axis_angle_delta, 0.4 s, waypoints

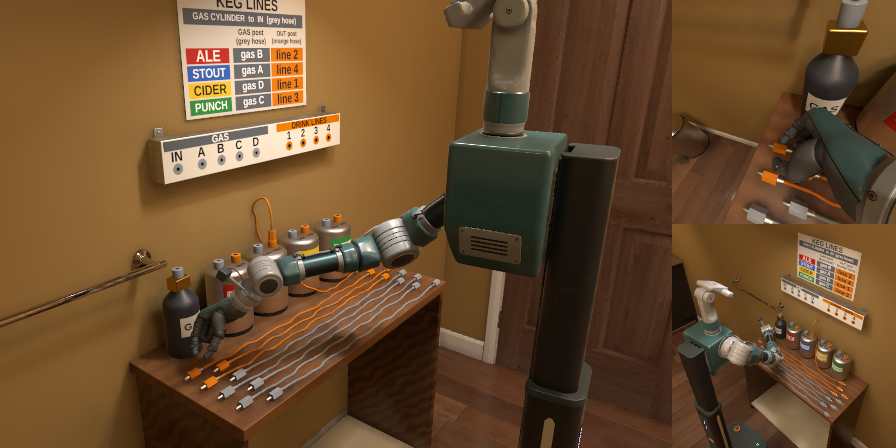R 622 192 66, -5 59 -80, 98 -12 -15, 13, tips 15 28 124, 15 67 125, 7 43 74, -10 41 66, -21 39 60. Base. Camera -152 961 727, 46 -83 -32, -87 -49 1

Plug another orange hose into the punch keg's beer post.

position: 2.1 0.3 -5.5; rotation: 0.50 0.15 0.85 1.7; gripper: 1.2; thumb: 0.0 0.0 0.0; index: -0.1 0.0 0.0; middle: 0.0 0.0 0.0; ring: 0.0 0.0 0.0; little: 0.0 0.0 0.0
